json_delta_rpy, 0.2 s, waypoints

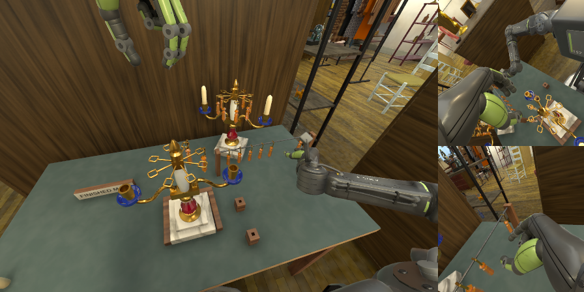R 472 -411 131, 84 6 -54, 8 -100 1, 19, tips 15 23 124, 15 71 126, 6 44 74, -10 40 66, -22 39 59. L 382 1 507, 0 0 -100, 36 93 0, 36, tips 15 -21 124, 24 -72 125, 6 -73 125, -10 -40 66, -21 -39 60. Base. Head -15 42. Camera 102 -24 571, 72 -19 -67, -26 -97 0

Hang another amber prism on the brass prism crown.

{"right": {"position": {"x": 6.2, "y": -33.6, "z": -14.9}, "rotation": {"roll": -0.2, "pitch": -1.3, "yaw": -13.8}, "thumb": {"thumb_x": -0.1, "thumb_y": 0.1, "thumb_z": 0.0}, "index": {"index_x": -0.1, "index_y": 0.0, "index_z": 0.0}, "middle": {"middle_x": 0.0, "middle_y": 0.1, "middle_z": -0.1}, "ring": {"ring_x": -0.1, "ring_y": 0.1, "ring_z": -0.5}, "little": {"little_x": 0.3, "little_y": 0.0, "little_z": 0.0}}, "left": {"position": {"x": -0.2, "y": 0.0, "z": 0.3}, "thumb": {"thumb_x": -0.1, "thumb_y": -0.2, "thumb_z": 0.0}, "index": {"index_x": 0.0, "index_y": 0.1, "index_z": 0.0}, "middle": {"middle_x": 0.0, "middle_y": 0.1, "middle_z": 0.0}, "ring": {"ring_x": 0.0, "ring_y": 0.0, "ring_z": 0.1}, "little": {"little_x": 0.2, "little_y": 0.0, "little_z": 0.0}}, "base": {"forward": -0.1, "left": 0.0, "turn_left": 0.0}}
